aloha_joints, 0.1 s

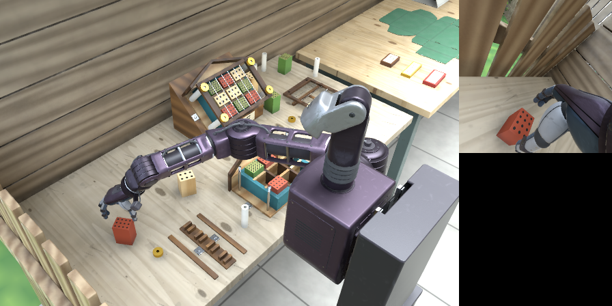R joints 83 -15 -94 55 61 -56 45, 542 247 111, -1 -1 -100, 82 57 -1, 69, tips 13 -1 105, 20 80 105, 6 80 105, -8 34 55, -18 32 50. Torso joints 664. Base. Camera -238 599 1076, 52 -52 -67, -71 -70 0
[1.454, -0.263, -1.647, 0.967, 1.066, -0.981, 0.791, 0.85, 0.013, -0.001, 0.105, 0.020, 0.080, 0.105, 0.006, 0.080, 0.105, -0.008, 0.034, 0.055, -0.018, 0.032, 0.050, 0.664, 0.000, 0.000, 0.000]

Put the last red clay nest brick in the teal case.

[1.415, -0.265, -1.633, 0.956, 1.015, -0.970, 0.790, 0.86, 0.013, -0.002, 0.105, 0.020, 0.080, 0.105, 0.006, 0.080, 0.105, -0.009, 0.034, 0.055, -0.017, 0.033, 0.050, 0.664, 0.000, 0.000, 0.000]
